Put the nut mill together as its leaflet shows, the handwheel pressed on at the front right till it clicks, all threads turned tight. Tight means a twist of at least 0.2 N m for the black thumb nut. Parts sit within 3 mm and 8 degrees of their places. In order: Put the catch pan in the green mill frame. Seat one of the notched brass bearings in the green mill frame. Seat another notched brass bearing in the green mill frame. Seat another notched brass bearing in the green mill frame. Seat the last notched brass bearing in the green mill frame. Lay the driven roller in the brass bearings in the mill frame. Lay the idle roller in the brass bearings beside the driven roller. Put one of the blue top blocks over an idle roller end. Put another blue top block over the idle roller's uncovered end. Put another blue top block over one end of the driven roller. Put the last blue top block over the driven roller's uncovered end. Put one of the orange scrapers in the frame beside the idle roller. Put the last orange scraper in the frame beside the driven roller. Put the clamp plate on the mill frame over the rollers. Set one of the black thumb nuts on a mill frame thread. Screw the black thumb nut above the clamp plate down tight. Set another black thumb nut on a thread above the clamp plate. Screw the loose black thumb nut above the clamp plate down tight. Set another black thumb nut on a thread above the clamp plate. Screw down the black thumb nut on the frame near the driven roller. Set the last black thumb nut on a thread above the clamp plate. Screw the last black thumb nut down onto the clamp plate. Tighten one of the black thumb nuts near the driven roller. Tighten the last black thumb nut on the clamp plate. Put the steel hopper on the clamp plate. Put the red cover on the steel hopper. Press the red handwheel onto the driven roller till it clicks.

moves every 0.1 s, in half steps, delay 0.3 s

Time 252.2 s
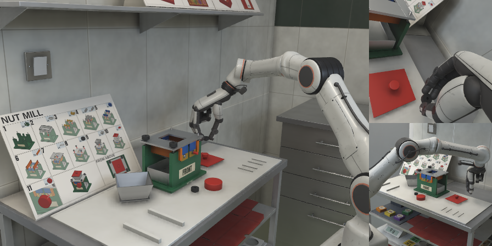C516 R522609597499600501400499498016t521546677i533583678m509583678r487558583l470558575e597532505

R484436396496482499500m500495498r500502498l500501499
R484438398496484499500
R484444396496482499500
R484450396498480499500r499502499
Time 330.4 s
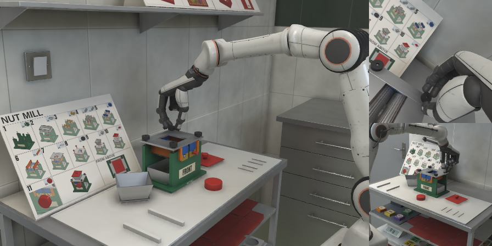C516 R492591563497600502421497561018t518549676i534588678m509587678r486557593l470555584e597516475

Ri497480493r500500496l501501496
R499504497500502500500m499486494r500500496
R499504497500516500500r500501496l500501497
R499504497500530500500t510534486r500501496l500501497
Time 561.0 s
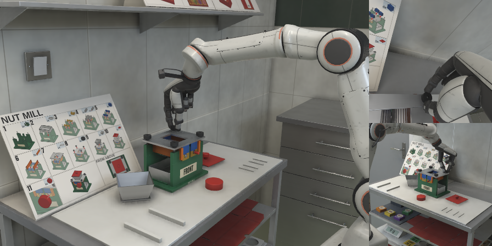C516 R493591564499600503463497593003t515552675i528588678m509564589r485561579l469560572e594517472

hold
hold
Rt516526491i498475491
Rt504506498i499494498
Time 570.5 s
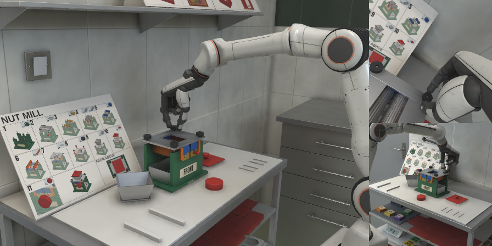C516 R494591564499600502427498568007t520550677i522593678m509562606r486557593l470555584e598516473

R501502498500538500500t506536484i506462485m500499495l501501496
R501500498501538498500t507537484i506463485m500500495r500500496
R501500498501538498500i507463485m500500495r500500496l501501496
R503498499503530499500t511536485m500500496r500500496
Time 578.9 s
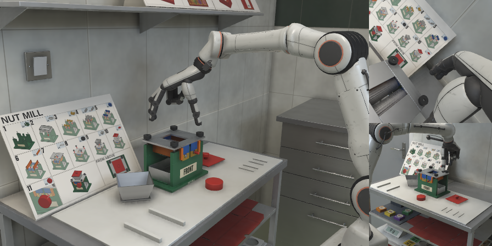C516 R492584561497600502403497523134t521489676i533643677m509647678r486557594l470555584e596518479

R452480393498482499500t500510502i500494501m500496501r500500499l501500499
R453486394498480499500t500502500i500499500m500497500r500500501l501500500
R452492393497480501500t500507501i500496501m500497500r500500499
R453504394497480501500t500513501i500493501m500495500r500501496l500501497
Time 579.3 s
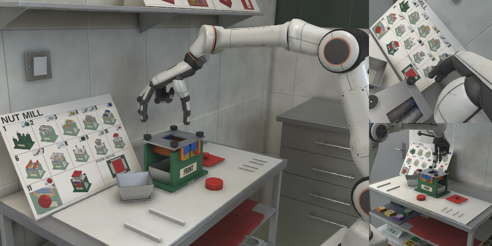C516 R483579542498600502401497512120t521496676i533636678m509639678r486557594l470555584e596516473

R456524399497478501500t500498500i500501500m500499500r500500501l500500501
R459554413497478501500t500494499r500500501l500500501
R469580433497478501500m500502500
R482600455496480501500
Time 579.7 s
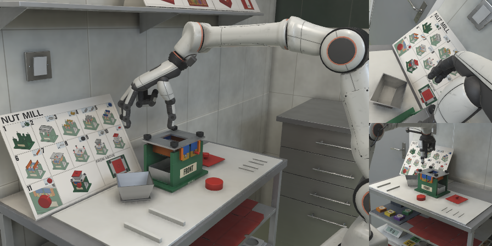C516 R472579519498600501400498497103t521507678i533629679m509633678r486557591l470556583e594516469

R491602478497486501500
R498586493497490501500
R503560499499494502500
R503528503
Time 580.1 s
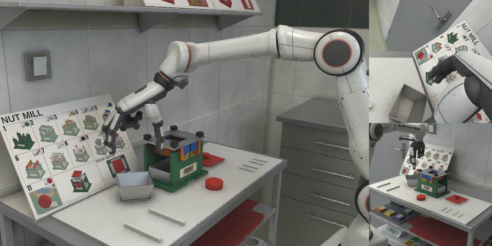C516 R466597506499600500402499481114t521498677i533634678m509634678r486557594l470556585e589518469

R504508501
hold
hold
hold
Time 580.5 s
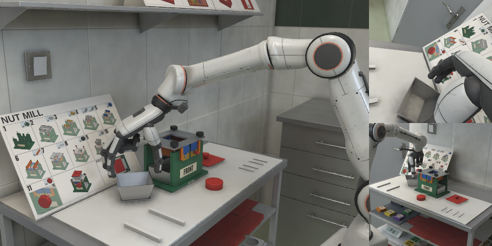C516 R466608505498600500403498477115t521498677i533634678m509634678r486557594l470556585e587519470

hold
hold
R504496501
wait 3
R502512501500498500500
R499524502499498502500
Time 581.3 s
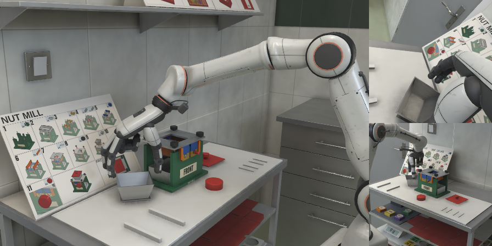C516 R466608505498600500403498478115t521498677i533634678m509634678r486557594l470556585e587519470

R499534502
R502532501
R503520499
hold
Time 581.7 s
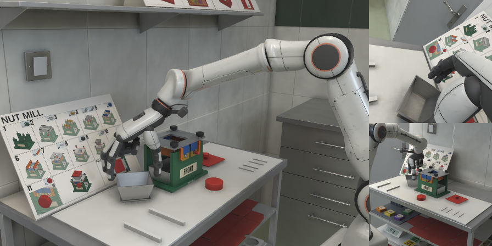C516 R465613506498600499403498477115t521498677i533634678m509634678r486557594l470556585e585520471

hold
R504498499
Rt500502500i500498500m500498500
Rt500505500i500496500m500495500
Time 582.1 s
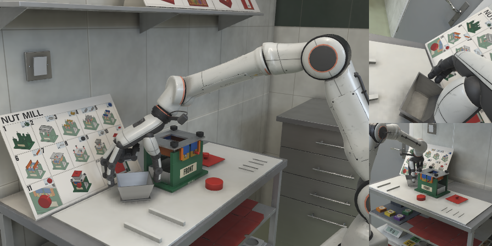C516 R465616505497600499403497477115t521498677i533634678m509634678r486557594l470556585e585520472

hold
Rt500504500i500496500m500495500
Rt500504500i500496500m500495500
Rt500504500i500496500m500495500
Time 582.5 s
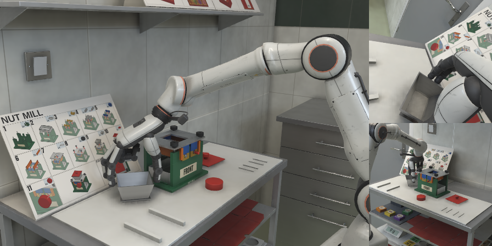C516 R465616505497600499403497477107t522503677i533631678m509630678r486557594l470556585e585520472

Rt500504500i500496500m500495500
Rt500499500i500496500m500501500
Rt500503500i500499500m500498500
Rt500511500i500497500m500495499r500500497l500500497
Rt500519500i500493500m500491499r500500496l501500496
Rt501520500i500492500m500491499r500500496l501501496
R502492501t501520500i500490500m500489499r500500496l501501496
R502470501500502500500i499490500r500500496l501501496
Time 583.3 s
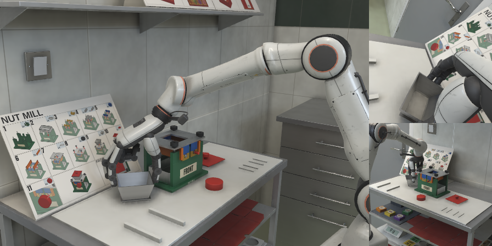C516 R466616505498600499403497477098t522507677i533626678m509626678r486557592l470556583e585520472

R503442499500508500500r500501496
R506408502500516500500m500489499r500501496l500501497
R508384507500524500500r500501496l500501497
R518374519500532500500
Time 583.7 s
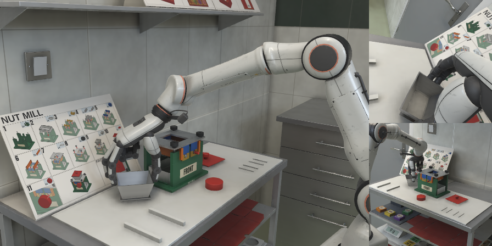C516 R465612506498600499402498478096t522508677i534625678m509625678r486557587l470557578e587519471

R528380534500538500500r499501497l500501497
R544392554500542500500
R559412572501544498500r499502498l500501498
R570438589501544498500
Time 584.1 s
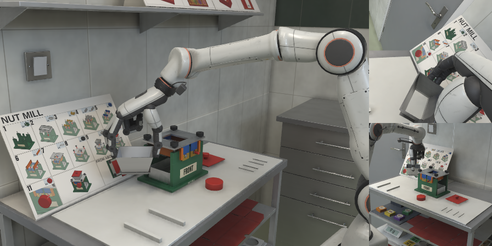C516 R468589508497600499400497498096t522508677i533625678m509625678r486558583l470558575e595515466

R577462600501544498500
R578488603501546498500r500502499
R574506595501546496500
R554526568501536496500
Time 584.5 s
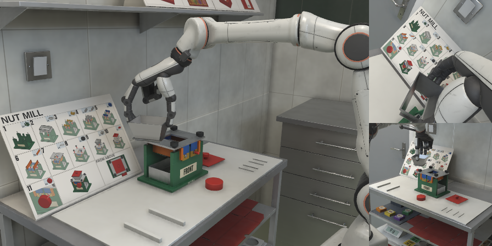C516 R480572525497600500405497531096t522508677i533625678m509625678r485560580l469559572e603513464

R531538537503524497500
R512530515503512497500
R505510504503504499500
hold
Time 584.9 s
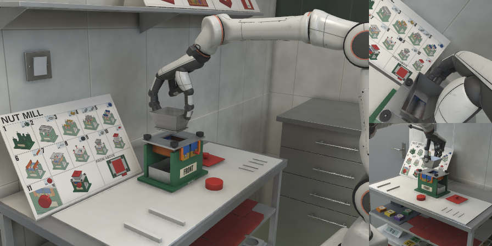C516 R493575542498600499418498557096t522508677i533625678m509625678r486561580l469559572e606512463

R503498499503500499500
hold
R503498499
hold
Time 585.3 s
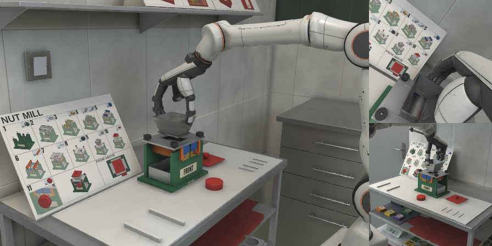C516 R493578543498600500420498560096t522508677i533625678m509625678r486561580l469559572e606512463

hold
R503502499
R503506497
R503510497
R503510497
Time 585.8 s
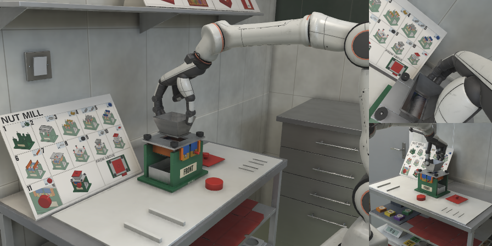C516 R494578543499600501420498560096t522508677i533625678m509625678r486561580l469559572e606512463

R503512499
R503510499
R503506499
hold
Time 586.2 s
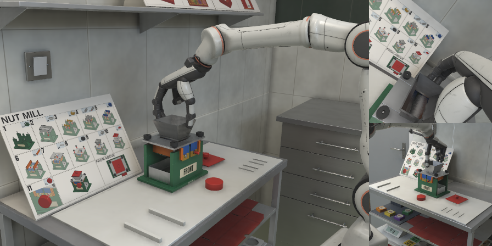C516 R494581542499600501420498560096t522508677i533625678m509625678r486561580l469559572e606512463

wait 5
R503500499t500510500i500495500m500495499
Rt500499500i500499500m500499500
Ri500501500m500501500
Rt500499500i500502500m500502500
R503498499t500499500i500502500m500502500
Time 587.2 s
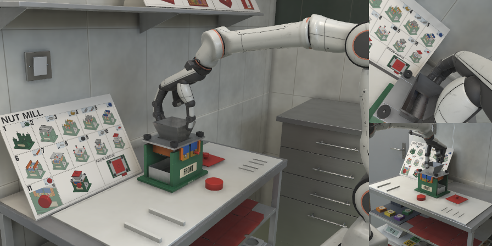C516 R494582542499600501420498560100t522505677i533626678m509626678r486561580l469559572e607512463

Rt500498500i500503500m500503500
Rt500493500i500507500m500506500r500497504l501498504
Rt500494500i500506500r500496505l500498505
Rt500496500m500504500r500497509l501498509
Rr500500506l501499506
R503486499r500500504l500500504
R503466499r500500503l500500502
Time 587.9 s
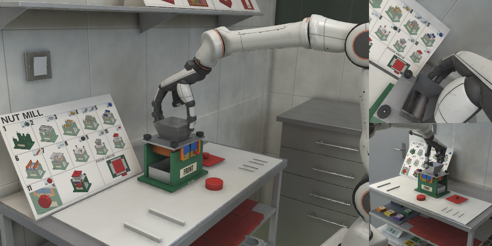C516 R494582542499600501420498560113t521499677i534634678m509633678r486558584l469557576e606512463

R503462499r500500503l500500502
R503480499r500500503l501500502
Rr500500503
Rl501499501
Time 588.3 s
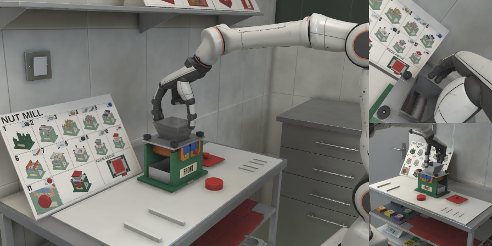C516 R494578542499600501420498560113t521499677i534634678m509634678r486557590l469556582e607512463

R503498499
R509490505500502500500t500506500i500494500m500494500l500499501
R517474517t500511500i500488500m500489500
R532474541t500512500i500487500m500488500
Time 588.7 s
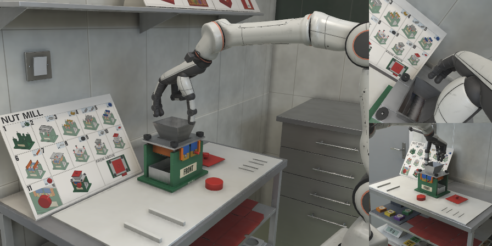C516 R494577542499600501420498560113t521499677i534634678m509634678r486557594l470556584e607512463

R552496568500502500500t500511500i500487500m500488500
R568522588500504500500t500511500i500487500m500488500
R571536592t500510500i500488500m500488500
R568548588500504500500t500510500i500488500m500488500
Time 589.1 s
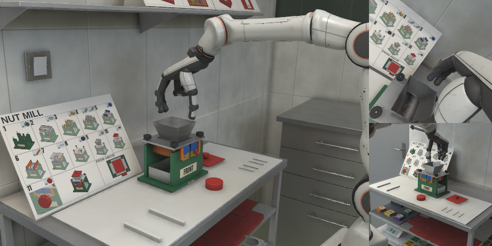C516 R498573548499600501421498561091t522510677i534621678m509622678r486557594l469555585e607512464

R564562583t500510500i500488500m500488500
R555574571502504501500t500509500i500488500m500488500
R548588560t500510500i500490500m500488500
R538600548502504501500t500510500i500495500m500495500
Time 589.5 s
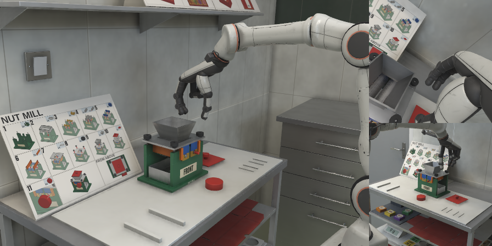C516 R513582568499600501422499563063t522522677i534606678m509607678r486557594l469555585e607513470

R525606530t500506500i500500501m500499500
R515598516t500503499i500497499m500497499r500500499l501500499
R508574507502502501500t500501500i500498500m500498500r500499500l501500500
R502544501t500501500m500499500
